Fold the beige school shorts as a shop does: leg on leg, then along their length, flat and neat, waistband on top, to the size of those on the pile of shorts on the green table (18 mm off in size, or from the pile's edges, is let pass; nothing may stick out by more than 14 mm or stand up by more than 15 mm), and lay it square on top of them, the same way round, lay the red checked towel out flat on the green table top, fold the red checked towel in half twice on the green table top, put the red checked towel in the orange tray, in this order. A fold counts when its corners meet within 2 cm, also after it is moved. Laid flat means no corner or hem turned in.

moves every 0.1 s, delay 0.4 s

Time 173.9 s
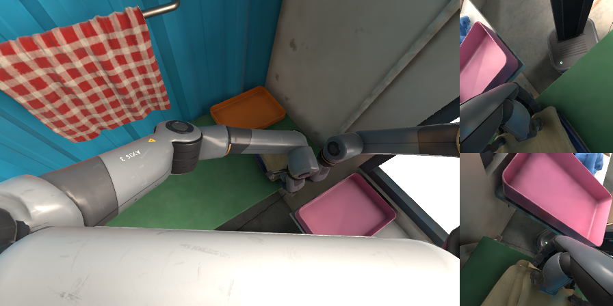C562 R577676331469576558515564424002t516541620i524558623m506561623r486559622e616554281 L549676319481575563457436564003t517460620i525441623m506439623r486440622e474585299 E502562

R500498502503500502500i499484494 L499498501503500501500m500508497r500503500
Rt504522490 Lt504476489i499516494m500509497
Ri499483493m500491496r500498500
Rt504523489r500497500
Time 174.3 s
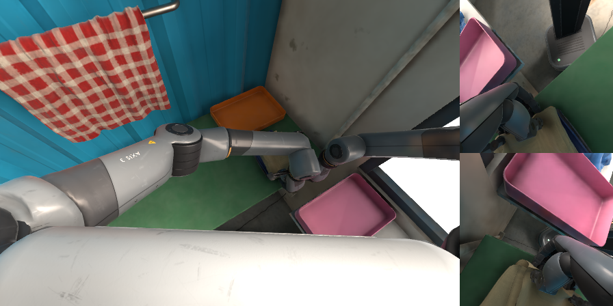C562 R577675331468572562513568428001t516541620i524558623m506560624r487557621e617553279 L549675320479572567458432560002t517460621i525442624m506440623r487443621e474586298 E502562

Rm500490496 Lt504475488i499517493m500509496r500503499
Rr500498499
hold
Ri499483493r500498499
Rt505524489 Lt504474488
